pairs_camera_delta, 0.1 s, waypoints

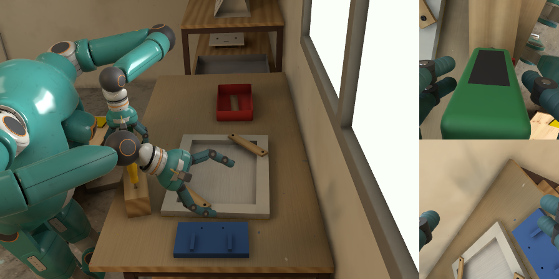R 19 106 969, 82 38 42, -38 92 -7, 99, tips 0 -59 146, 12 57 147, -12 58 147. L -246 27 1337, 10 83 55, -97 20 -12, 65, tips 0 41 145, 12 -41 147, -12 -41 147. Base. Camera 870, -5 -85 -52

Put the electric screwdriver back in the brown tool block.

R: position x=+0 y=+0 z=+1 rotation rx=-0.1 ry=-0.1 rz=+0.1 grip=+1 thumb thumb_x=+0 thumb_y=+0 thumb_z=+0 index index_x=+0 index_y=+0 index_z=+0 middle middle_x=+0 middle_y=+0 middle_z=+0 | L: position x=+0 y=-8 z=-5 grip=+9 thumb thumb_x=+0 thumb_y=+6 thumb_z=+0 index index_x=+0 index_y=-6 index_z=+0 middle middle_x=+0 middle_y=-5 middle_z=+0 | base forward=+0 left=-1 turn_left=+0.0
